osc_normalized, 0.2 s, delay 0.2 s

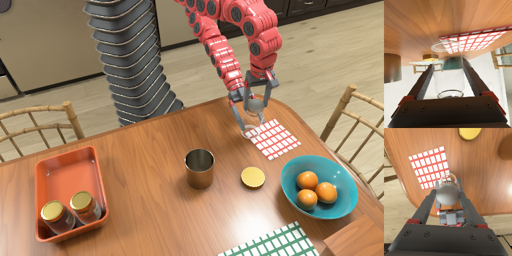R 639 -340 912, 0 0 -100, -83 -56 0, 59. L 641 -343 821, 63 -61 -47, 69 72 0, 71. Camera 753 -1083 1588, -30 61 -73, 92 40 -4

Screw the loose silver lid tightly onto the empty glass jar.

[-0.006, -0.002, 0.000, 0.000, 0.000, 0.000, -0.24, 0.000, 0.000, 0.000, 0.000, 0.000, 0.000, -0.53]
